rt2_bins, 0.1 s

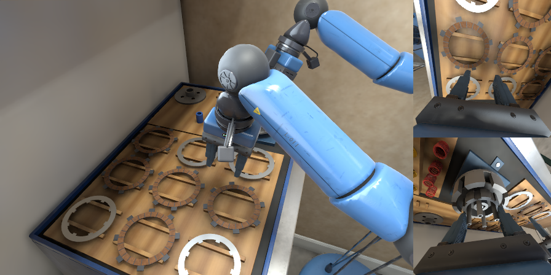R 478 -59 109, 27 46 -85, -86 51 0, 68. L 429 184 83, 17 -2 -98, 96 24 17, 52. Base. Camera 208 501 476, 49 -59 -64, -80 -60 -6

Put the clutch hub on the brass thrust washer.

0 128 128 126 128 128 128 100 128 128 128 128 128 128 115 128 128 128
